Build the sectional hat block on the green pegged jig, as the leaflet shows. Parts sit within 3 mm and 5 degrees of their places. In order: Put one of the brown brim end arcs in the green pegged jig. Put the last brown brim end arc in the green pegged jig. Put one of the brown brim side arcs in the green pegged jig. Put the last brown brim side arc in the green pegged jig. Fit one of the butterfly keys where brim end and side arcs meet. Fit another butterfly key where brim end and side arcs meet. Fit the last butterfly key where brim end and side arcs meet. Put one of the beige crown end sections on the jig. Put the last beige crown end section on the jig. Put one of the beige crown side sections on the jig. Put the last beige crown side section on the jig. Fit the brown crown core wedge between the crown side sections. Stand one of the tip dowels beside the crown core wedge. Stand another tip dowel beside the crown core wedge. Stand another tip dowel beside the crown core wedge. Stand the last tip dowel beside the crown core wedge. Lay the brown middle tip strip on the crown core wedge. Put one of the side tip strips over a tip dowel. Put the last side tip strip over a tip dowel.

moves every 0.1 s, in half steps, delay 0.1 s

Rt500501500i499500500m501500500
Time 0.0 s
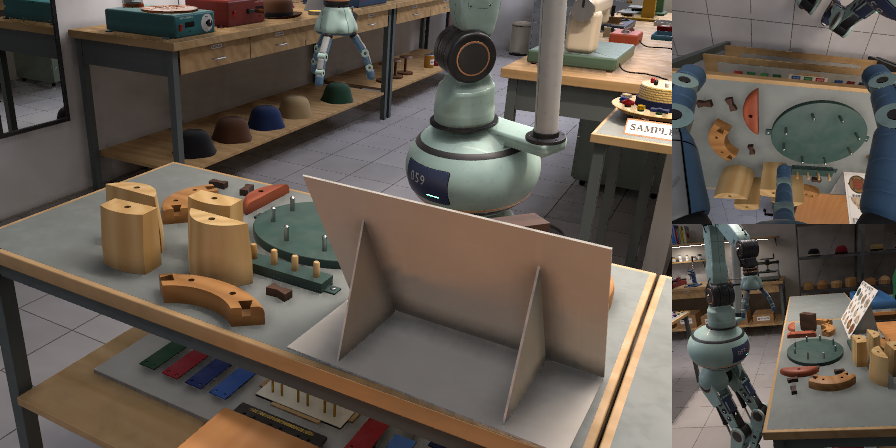C523 R502580654499600500557500418142t500418647i571541647m429541647e577475665

R489504495500502500500t500512500i490494500m510494500
R471508487500504500500
R443516474500510500500t500510499i491495499m509495499
R414524460500514500500t500507499i491495499m509495499
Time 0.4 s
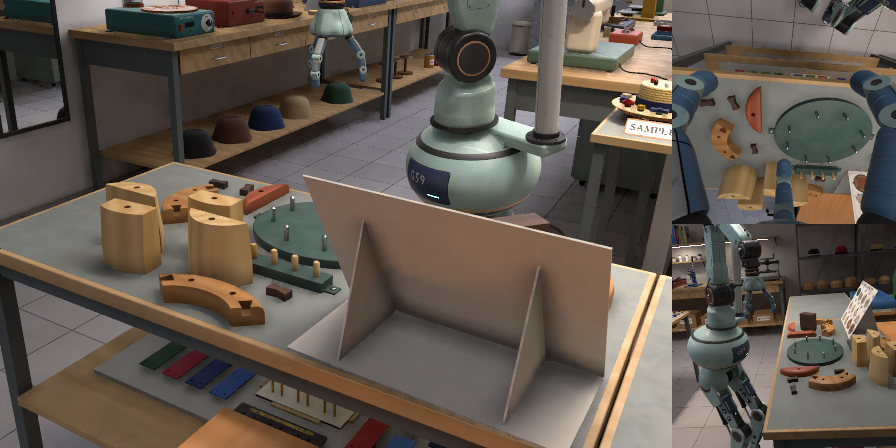C523 R496582651500600500554500416123t500430647i560535647m440535647e569476664

R393534450500518500500t500506500i490495500m510495500
R383538445500520500500t500505500i490494500m510494500
R381542445500520502500t500506500i490494500m510494500
R383544447498520502500t500507500i496497500m504497500
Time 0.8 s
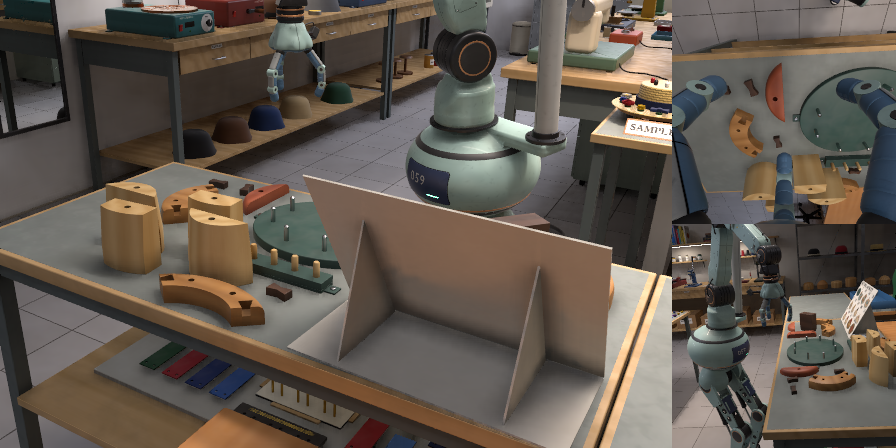C523 R471590640501600501541501409101t500438646i549528647m451528647e543483657

R383548447498520502500t500508500i496498500m504498500
R385552447500518502500i499500500m501500500
R387556448500518502500t500506501i485492499m515492499
R387560448500520504500t500502500i499499500m501499500
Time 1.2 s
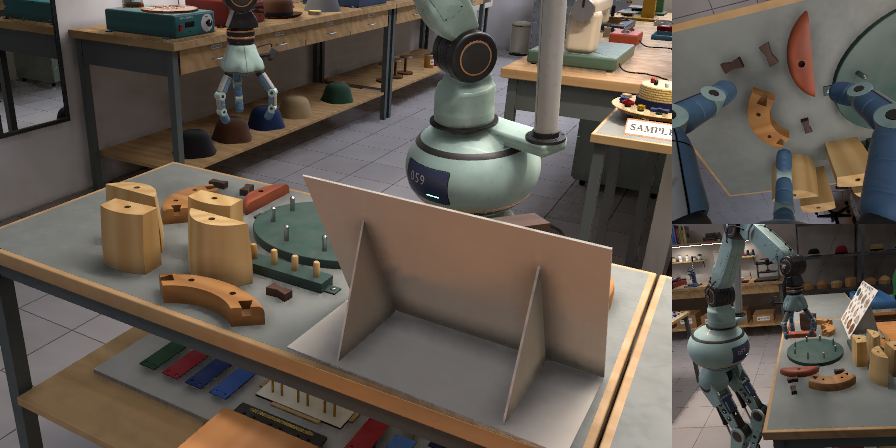C523 R446601629501600501528500404087t500446647i544526647m456526647e519498649

R391568450498520504500t500499500i500499500m500499500
R397576453498518502500t500501499i506503500m494503500
R408586458500514502500t500502500
R425594466500512504500t500502500
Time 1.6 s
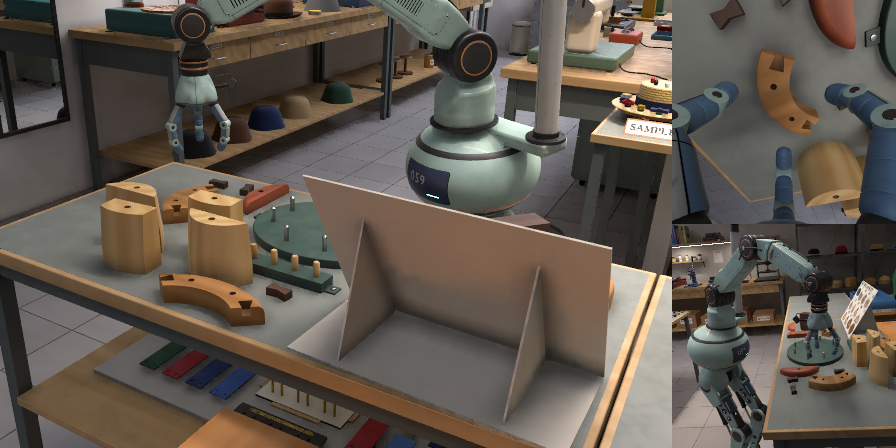C523 R424617619502600501515500401087t500447646i544525646m456525646e500523642

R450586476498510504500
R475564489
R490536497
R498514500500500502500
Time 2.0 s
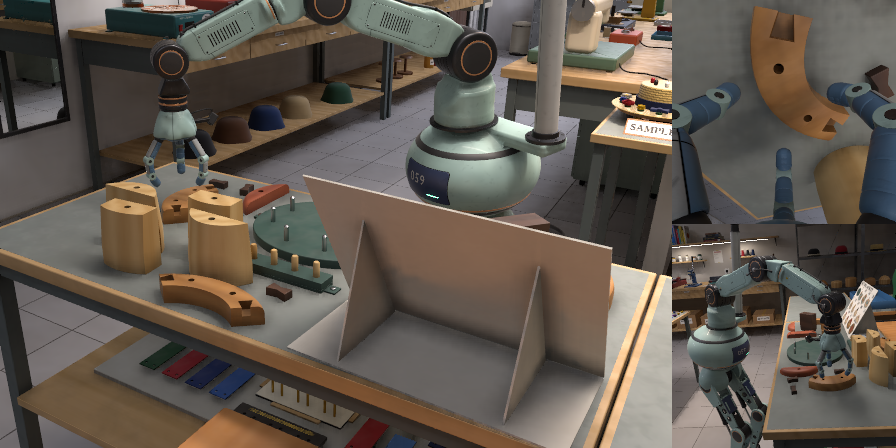C523 R417631616501600500511500401087t500448647i545526646m455526646e494538640

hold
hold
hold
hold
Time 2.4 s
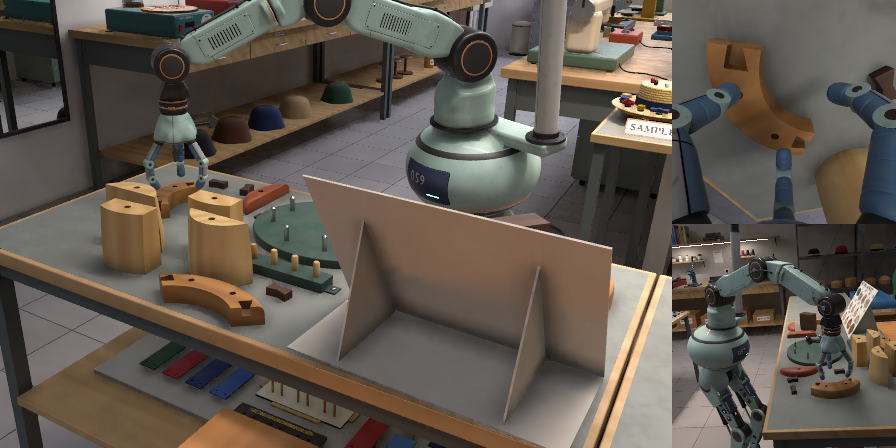C523 R417631616500600500511500401087t500448647i545526646m455526646e494538640

R487498505
R475498511500498502500
R460498520500494504500
R447496522497494506500
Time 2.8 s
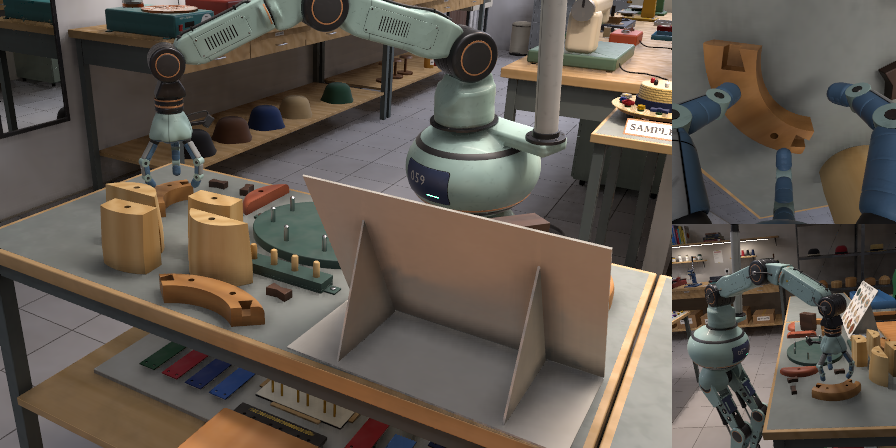C523 R411631618498600500513500401087t500448647i545526646m455526646e492543642

R454502519497496506500
R470506515500496504500
R485504506
hold
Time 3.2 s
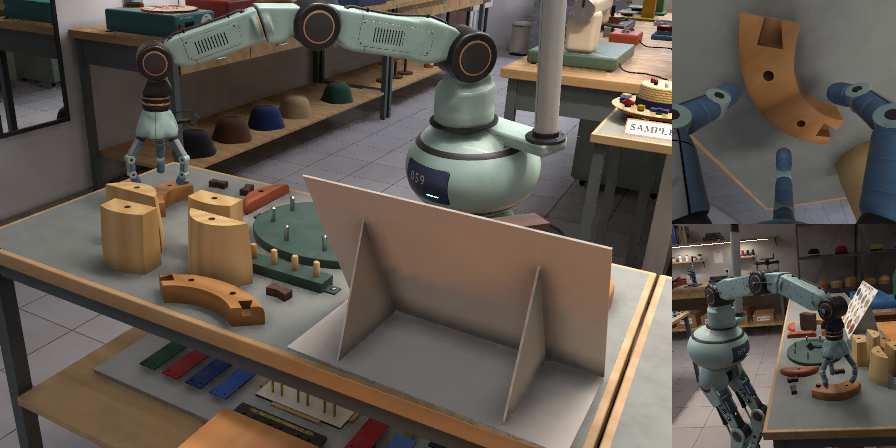C523 R404631621496600499516500401087t500448647i545526646m455526646e489552644

hold
hold
R492510503
R483522506500498500500
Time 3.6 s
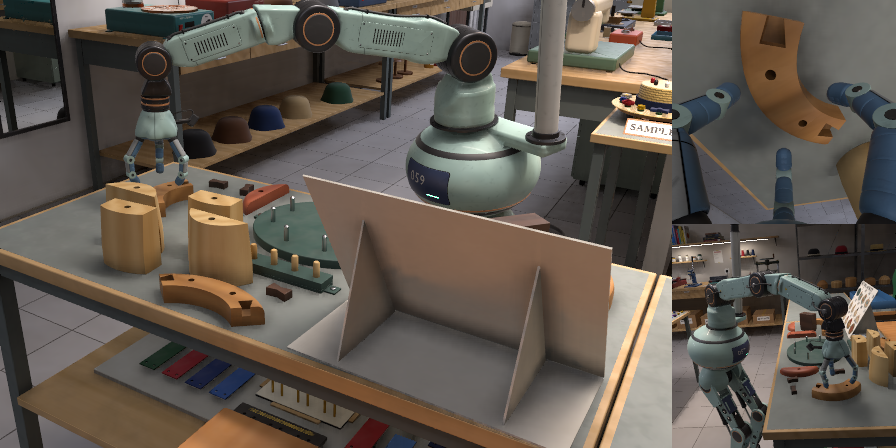C523 R404631621496600499516500401087t500448647i545526646m455526646e489552644

R485540504
R492550501
R496544500
R498530500
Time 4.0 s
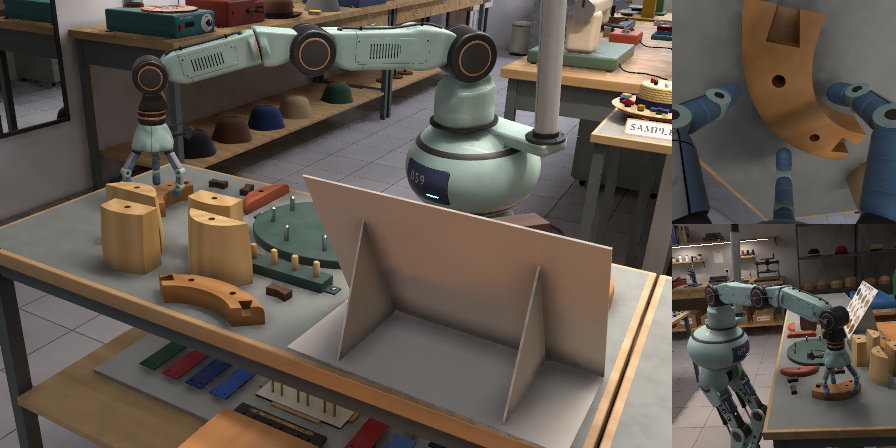C523 R401641622496600499516500401087t500448647i545526646m455526646e487568645

R500514500
hold
hold
hold
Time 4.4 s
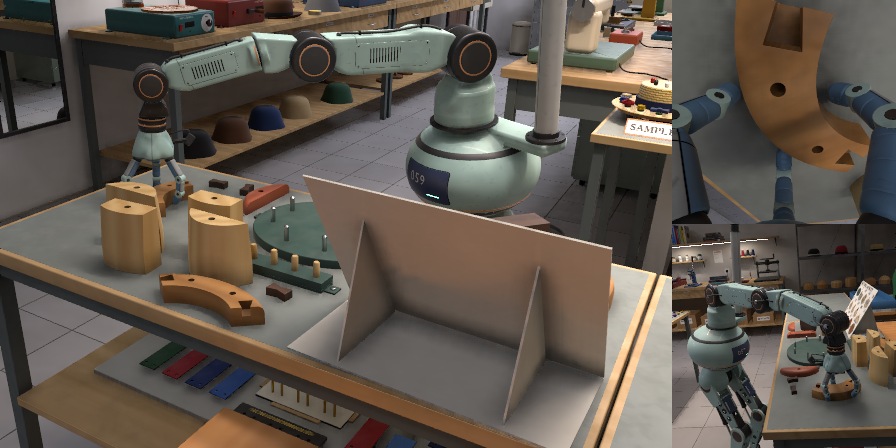C523 R401643622496600499516500401087t500448647i545526646m455526646e487568645

Rt500509500i484491500m507496500
hold
Ri485492500
Ri489494499m504498500
Rt500505500i484491498m507497500
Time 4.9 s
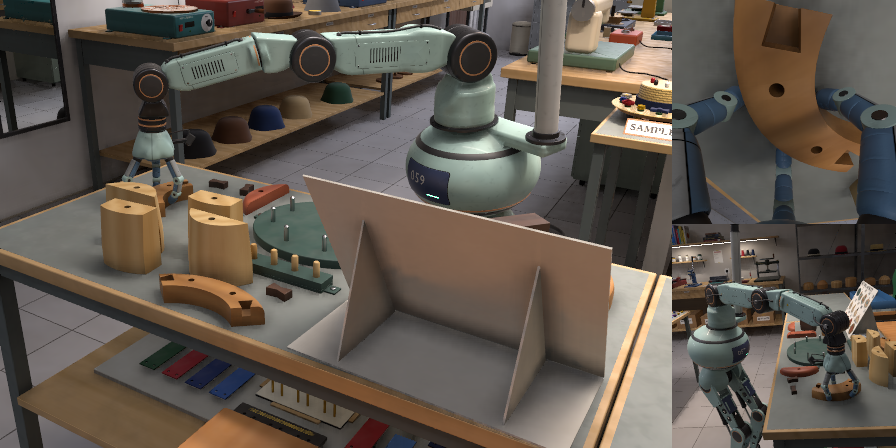C523 R401643622496600499516500401072t500454647i535520647m459523646e487568645

Rt500507499m510497500
Rt500509499m513497500
Rt500512498m516497499
Rt500513498m518497498
Rt500514497m520496496
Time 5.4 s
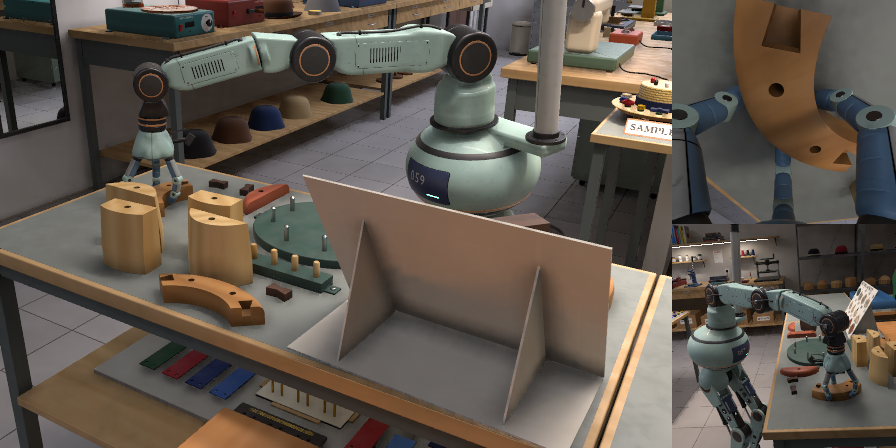C523 R401642622496600499516499401070t500456647i534520648m460522648e487568645

hold
hold
R498492500
R500478498
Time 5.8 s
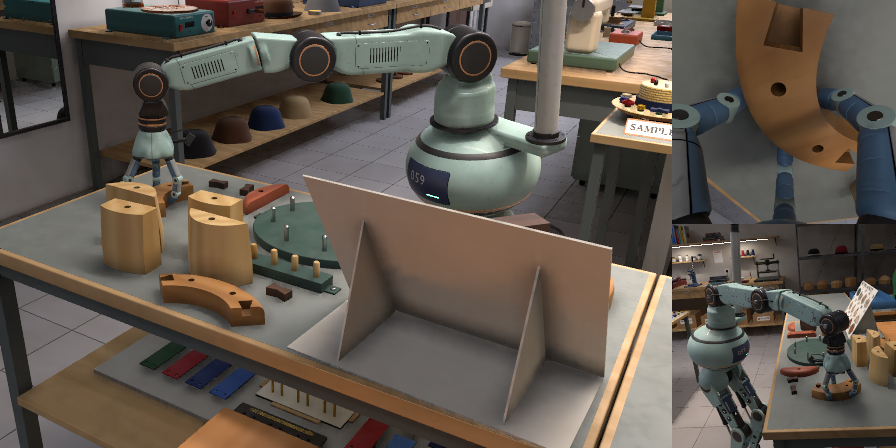C523 R401642622496600499516499401069t500457646i535521649m462523647e487569645

R509460493
R524446484500502502500
R549442473500504500500
R570448463500506500500
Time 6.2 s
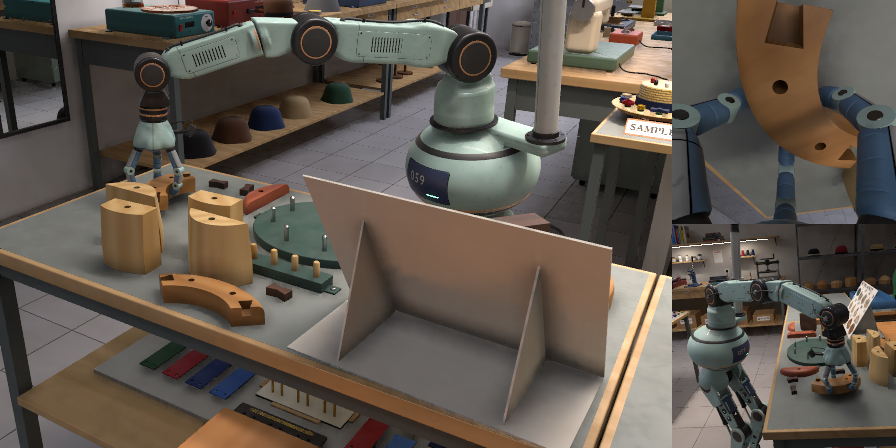C523 R405634620495600499515499401069t500458646i537521649m464524647e490548642

R583458457500506500500
R590466453500506498500
R592474452500508496500
R592480452500508496500
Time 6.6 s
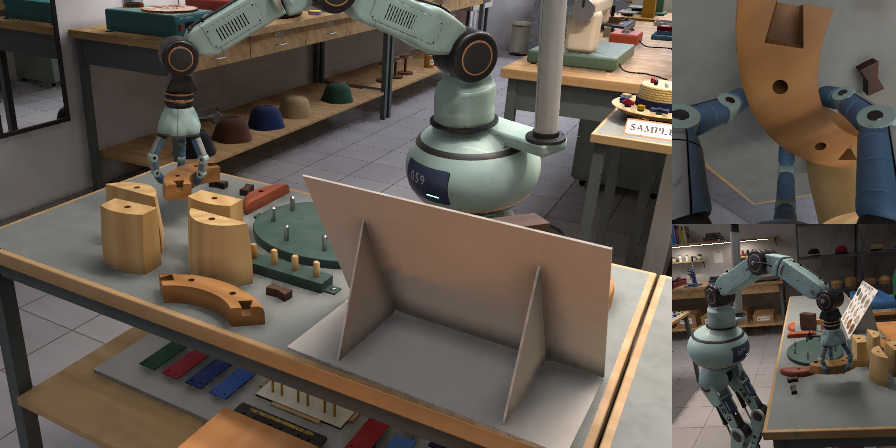C523 R421626611495600499511499401069t500458646i537521649m464524647e498529639

R592482452500508498500
R594484452500506498500
R594488452500506498500
R594492452500508498500
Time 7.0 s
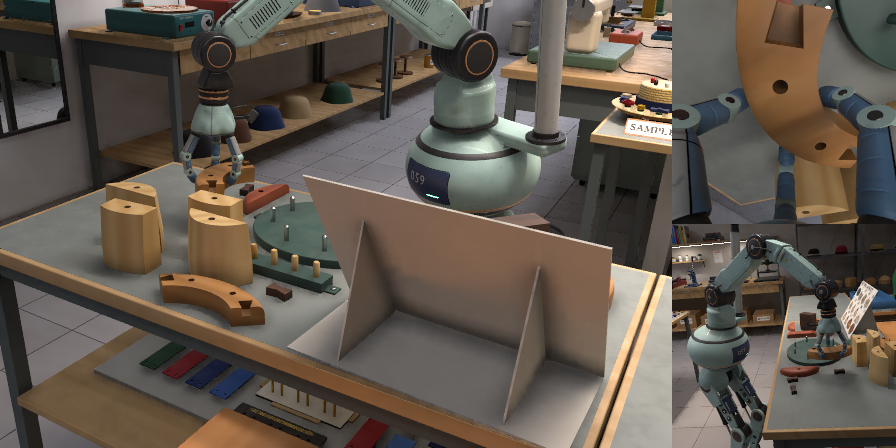C523 R444622599495600499505499400069t500458646i537521649m464524647e513512633

R590498451500508498500
R585502455500506498500
R566506465500504498500
R545510477500504498500
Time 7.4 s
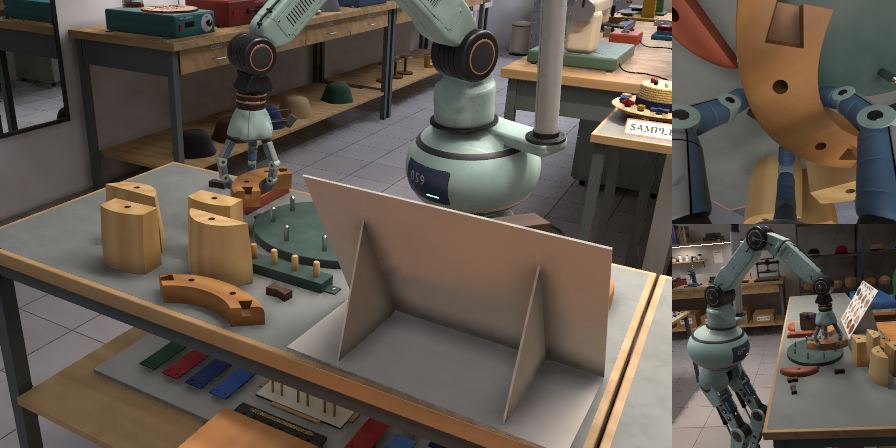C523 R460622590495600499500500400069t500458646i537521649m464524647e520507630

R519508490
R504502498
hold
hold
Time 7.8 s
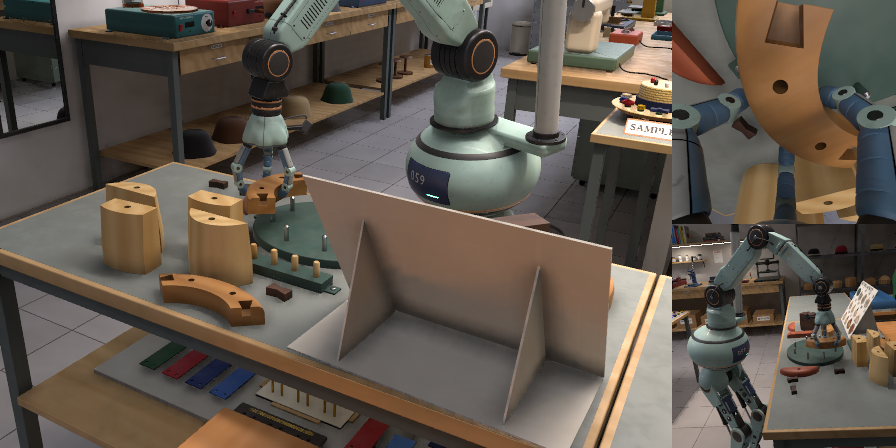C523 R466623587496600500498500400069t500459646i537521649m464524647e522506628

R505502513498500498500
R511504525496502496500
R516506542496502496500
R517510550494502495500
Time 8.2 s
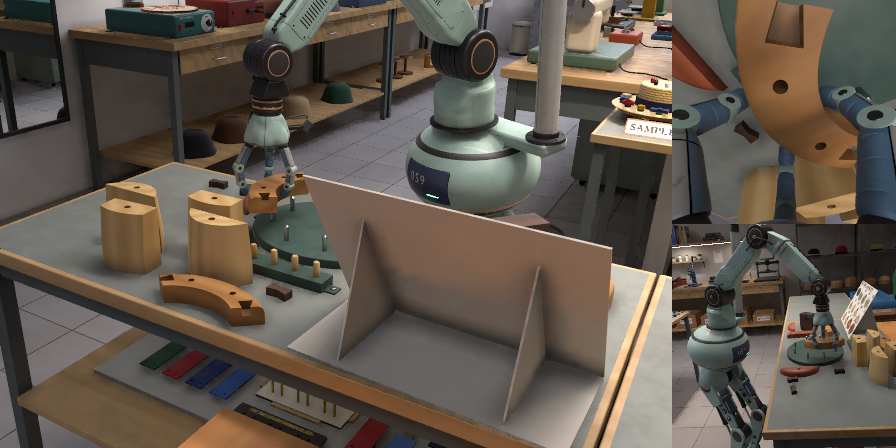C523 R468624591498600498498498400069t500459646i537521649m464524647e522504631

R518514542496502496500
R511514527498502496500
R505508513
hold
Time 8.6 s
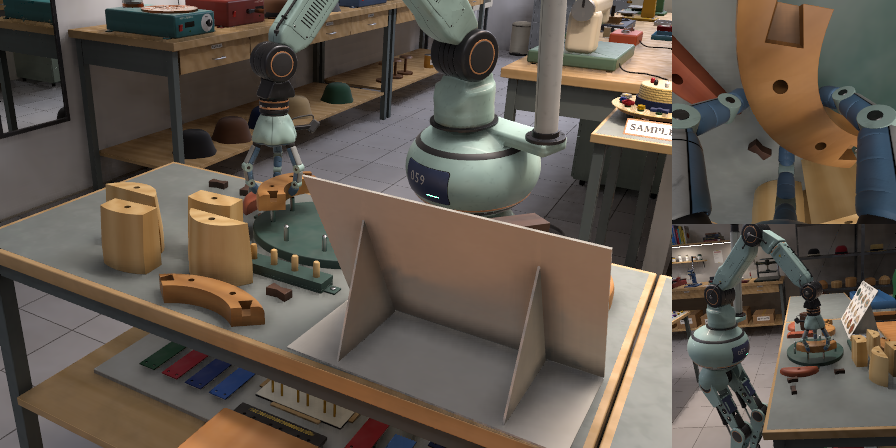C523 R471627599500600496496496400069t500459646i537521649m464524647e522503634

hold
hold
R500502500
R500506500
R502508500
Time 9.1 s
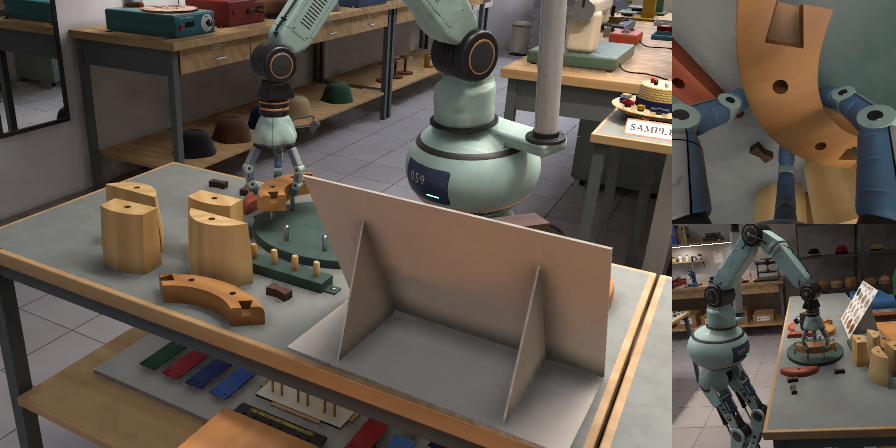C523 R471628599501600496496496400069t500459646i537521649m464524647e521503633

R502510500
R500510500
R500506500
R500504502
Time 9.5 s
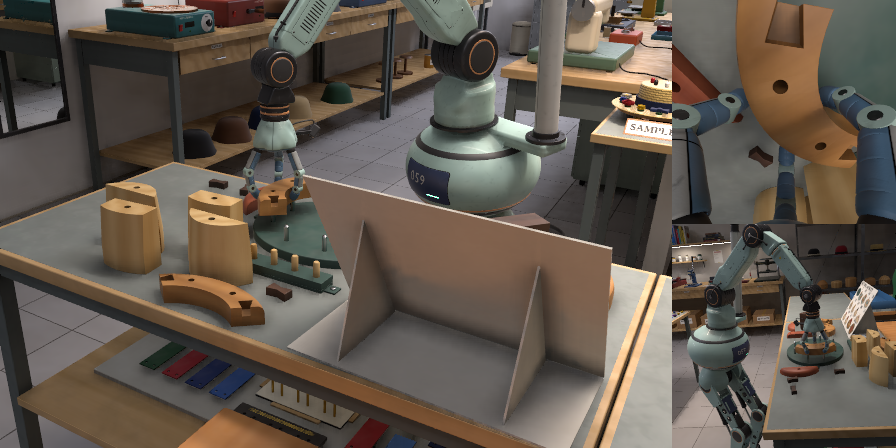C523 R471630599501600496496496400069t500459646i537521649m464524647e521504633

R500506502
R500506500
R500508500
R500510500
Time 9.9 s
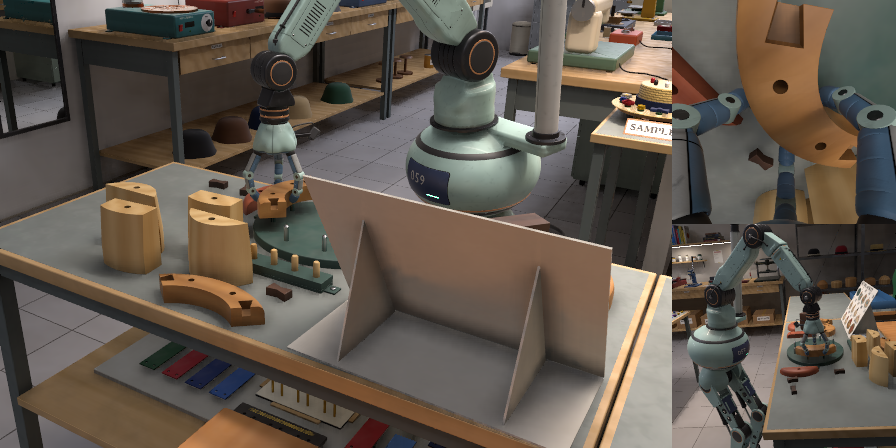C523 R471631599501600496496496400069t500459646i537521649m464524647e520505632

R500510500
R500510500
R500510500
R500510500
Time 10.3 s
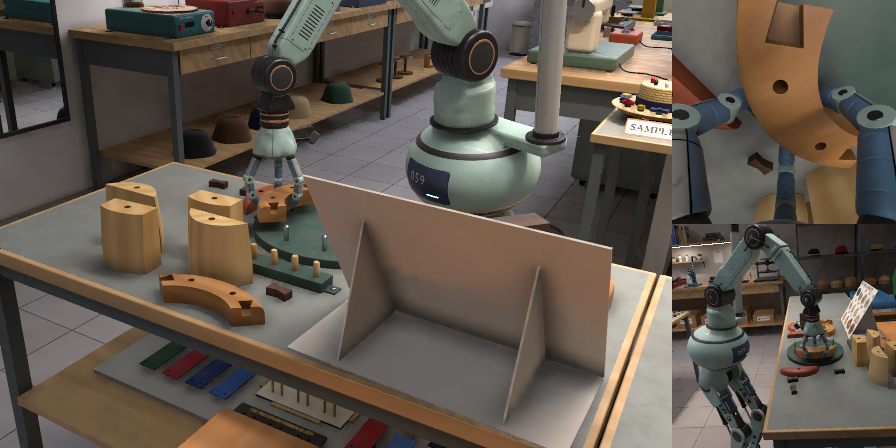C523 R471634599501600496496496400069t500459646i537521649m464524647e519506632

R500510500
R500510500
R500510500
R500510500
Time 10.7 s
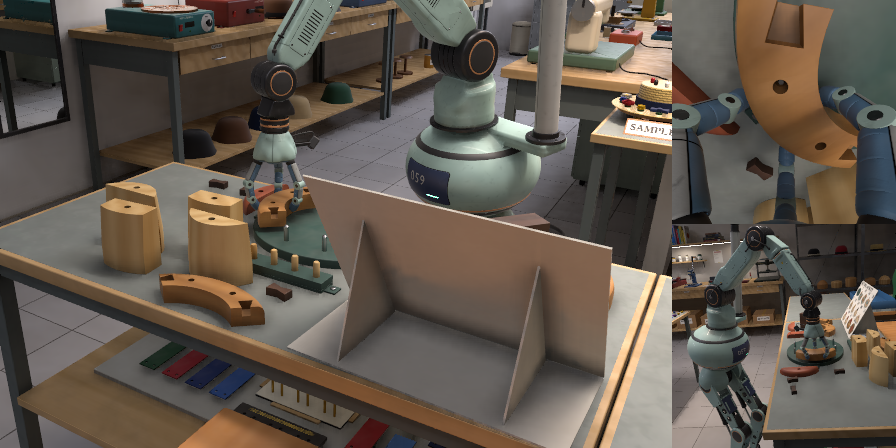C523 R471636599501600496496496400069t500459646i537521649m464524647e518508631

R500510500
R500506500
R500502500
hold
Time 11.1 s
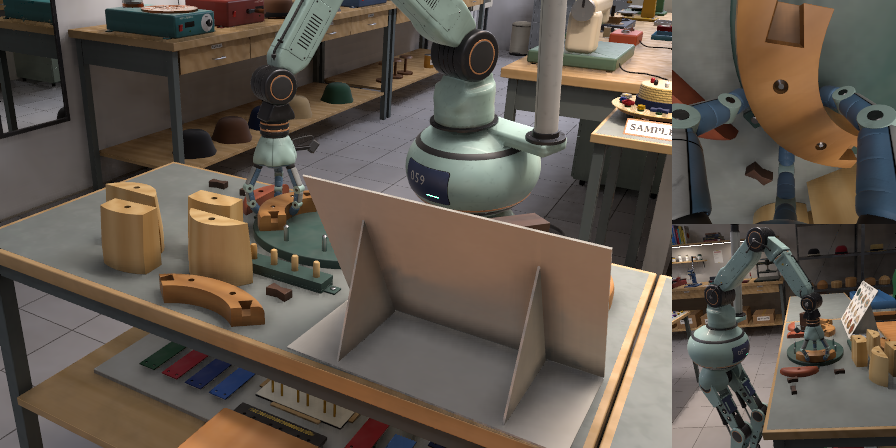C523 R471638599501600496496496400070t500458646i537521649m463524647e517509631

hold
R500502500t500499500i491495498m499499500
Rt500499500i499500500m500500501
Rt500498500i502501500m498501500
R500502500t500497500i504502500m498503500
Rt500491500i511507498m493504499
Rt500491500i508505497m493503499
Rt500496501i504503498m496500500
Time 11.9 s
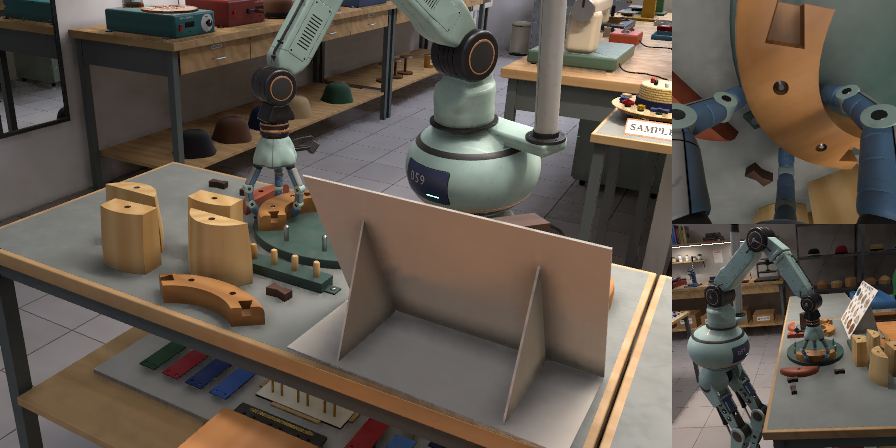C523 R471638599501600496496496400083t500451646i544525649m459527647e517509631

Ri499499499m499498500
Rt500502500i498499499
R500498500i498499500
R500492500
R500482500i499500500
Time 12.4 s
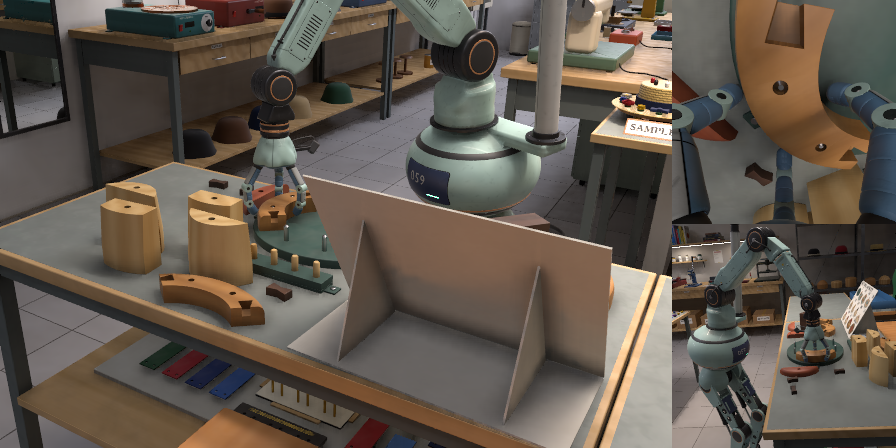C523 R471638599501600496496496400085t500450647i544525647m456526647e517508631

R500464500
R500440500
R500420500
R502402500
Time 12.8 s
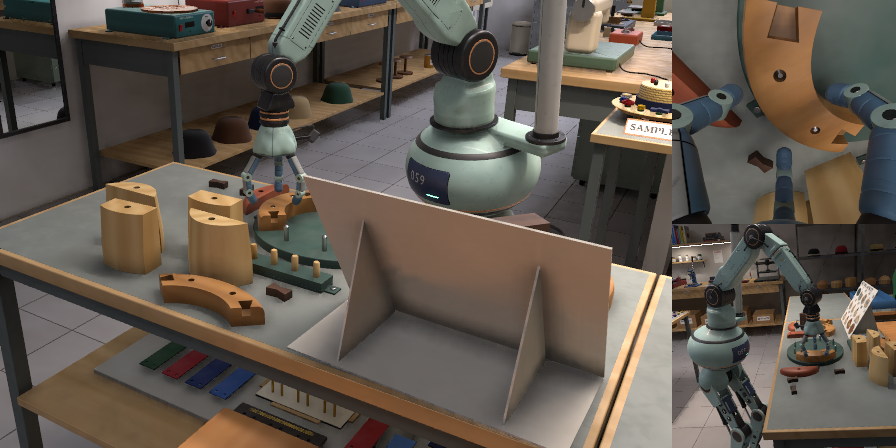C523 R471628599500600496496496400084t500450646i544525647m456526647e523502634

R500410500
R500436500
R500466500
R500486500
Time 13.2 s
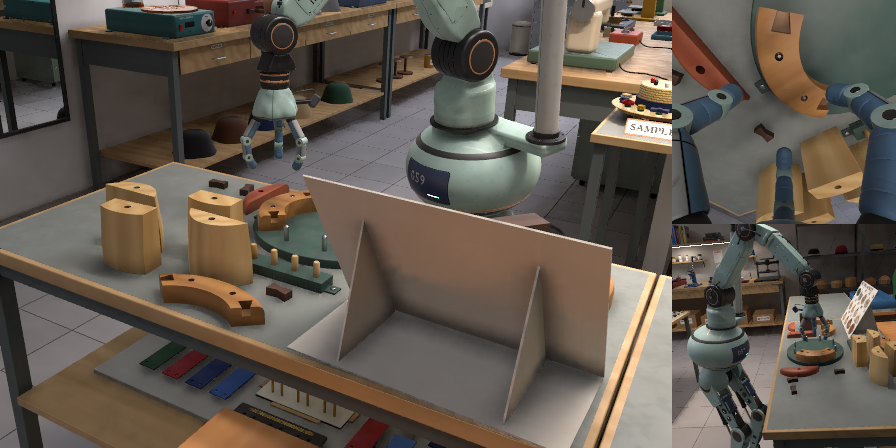C523 R471611599500600496496496400084t500450646i544525647m456526647e529495638

hold
hold
R500500500 B501501502
B503506508
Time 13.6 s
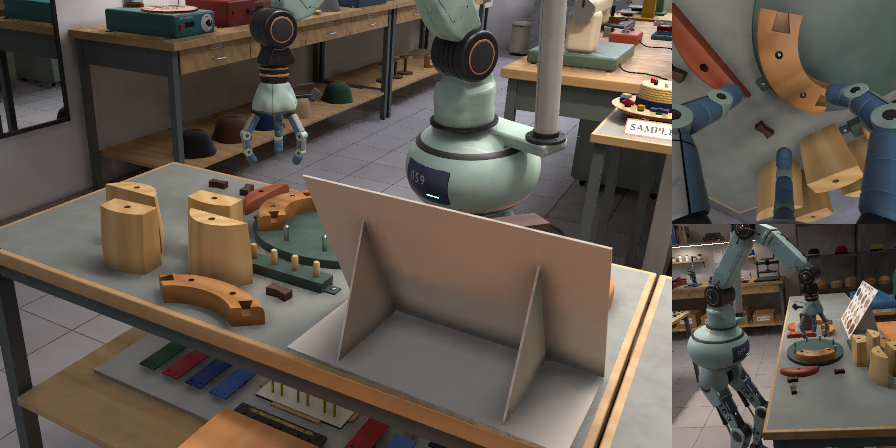C523 R472611599501600496496496400084t500450646i544525647m456526647e529495638

B506512517
B509518526
B512523534
B514528540
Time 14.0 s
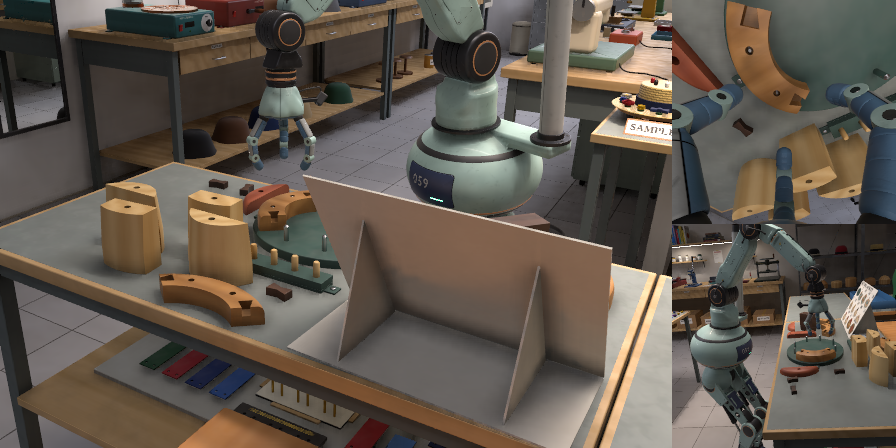C523 R478611584501600496503496400084t500450646i544525647m456526647e532495627

B516532545
B517534548
B517536550
B517536551
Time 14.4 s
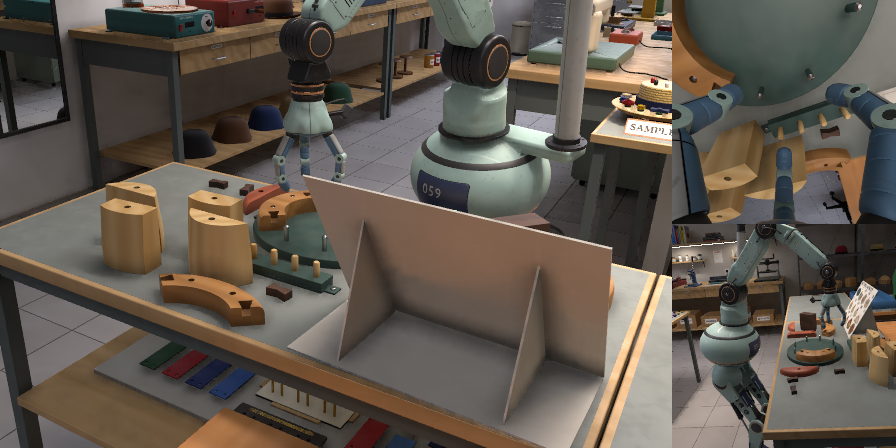C523 R494611555501600496518496402084t500450646i544525647m456526647e541495605

B517535550
B516533547
B515529543
B513525537
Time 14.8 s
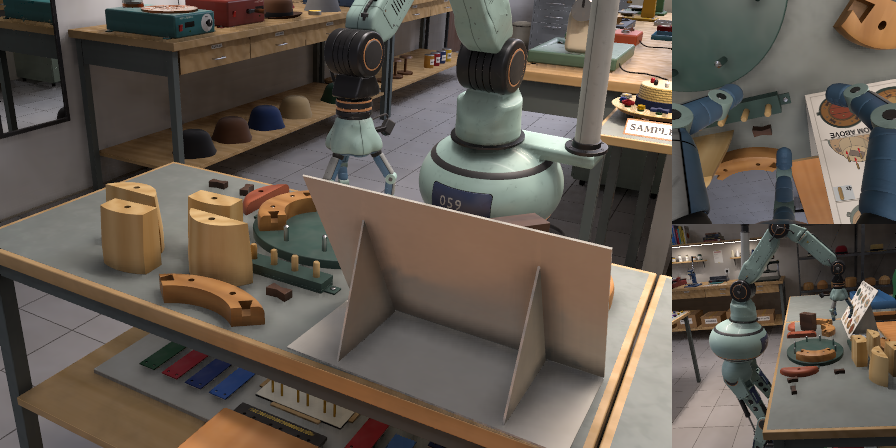C523 R514611528502600497532496405084t500450646i544525647m456526647e554495586

B510520529
B507515521
B504509512
hold
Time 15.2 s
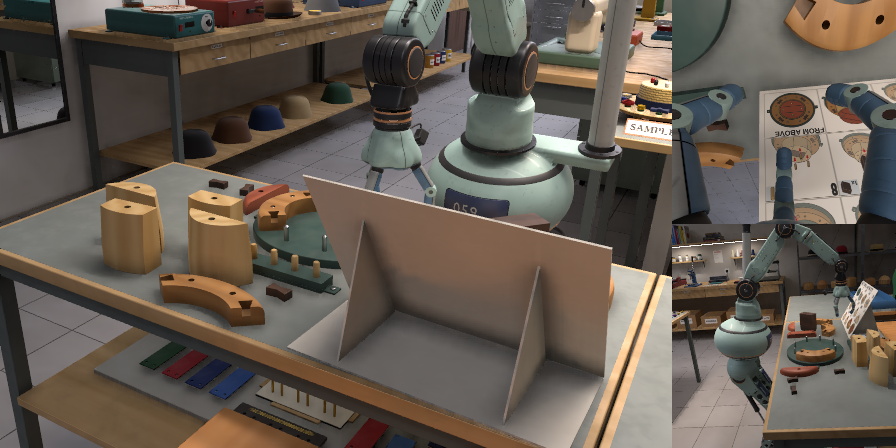C523 R525611517502600497538496408084t500450646i544525647m456526647e560495577

hold
R502500502500514500500t500498500i501501500m499500500 B500500500
R510502499500532500500
R519506496502554500500
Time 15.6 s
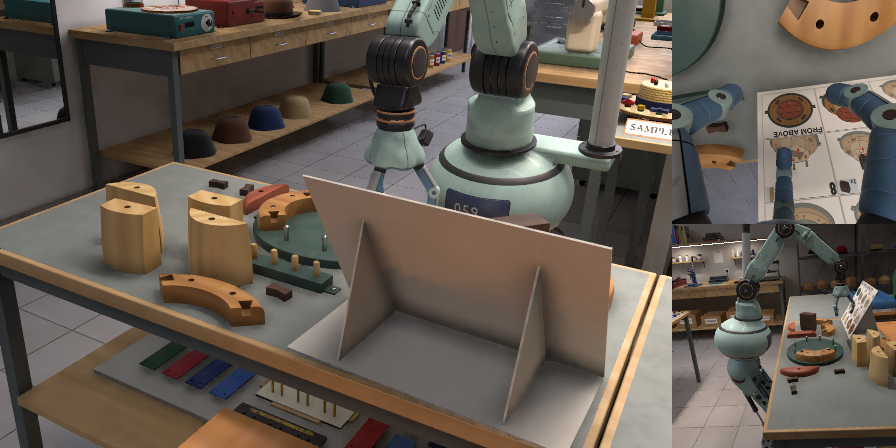C523 R526611517502600497528496404086t500449646i544526647m456525647e561495577

R522506498502576500500i501500500
R526508501502590500500
R530508499502594500500
R530510497502598500500
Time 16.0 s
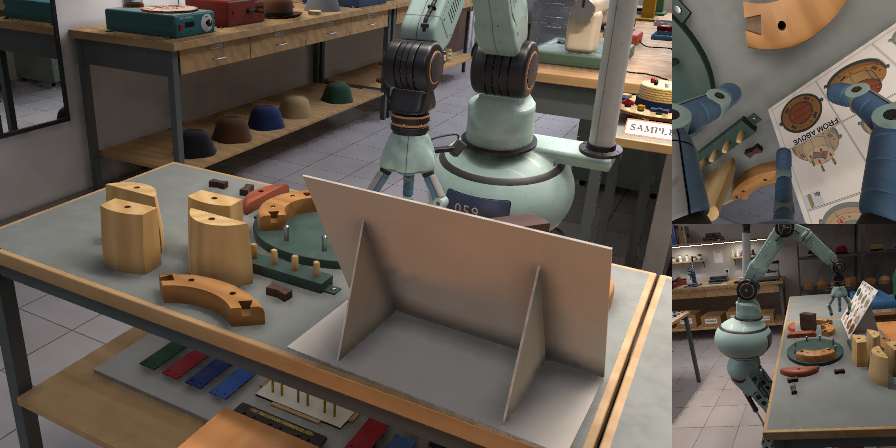C523 R532613517500600498465498406087t500449646i545526647m456525647e564494576

R528512497500598500500
R528514499500598500500
R528512499502598500500
R528512499502596498500
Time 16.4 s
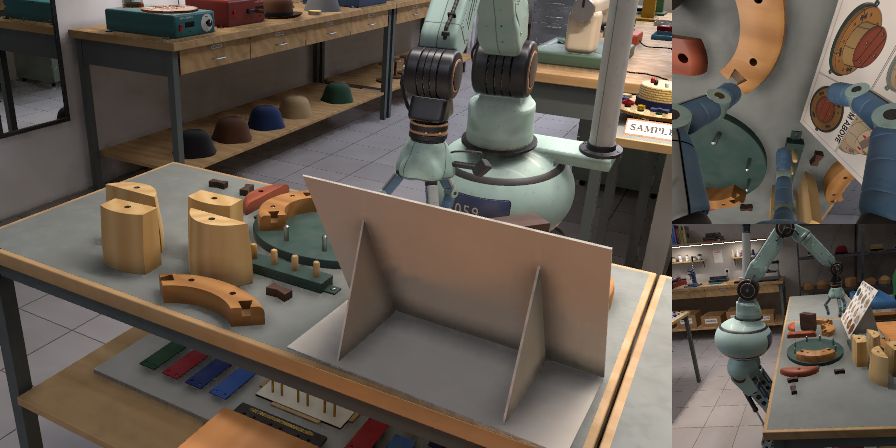C523 R538615517498600499411498454087t500449646i545526647m455525647e566495575

R530516499500598498500
R530518499500596500500
R528518499500596500500
R528522497500598498500
